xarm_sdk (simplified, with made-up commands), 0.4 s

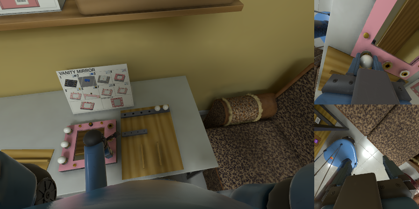R 32 -511 117, 0 0 -100, -40 -92 0, 94. L 296 280 74, 0 0 -100, 87 50 0, 37. Base. Camera 100 4 884, 54 2 -84, 5 -100 0
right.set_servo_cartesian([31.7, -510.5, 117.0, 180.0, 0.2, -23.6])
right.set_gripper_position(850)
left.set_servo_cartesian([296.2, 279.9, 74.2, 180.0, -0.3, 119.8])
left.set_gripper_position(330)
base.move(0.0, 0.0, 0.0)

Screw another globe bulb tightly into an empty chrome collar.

right.set_servo_cartesian([31.4, -511.1, 116.6, 180.0, 0.2, -23.6])
left.set_servo_cartesian([295.4, 278.9, 73.9, 180.0, -0.3, 72.9])
left.set_gripper_position(282)
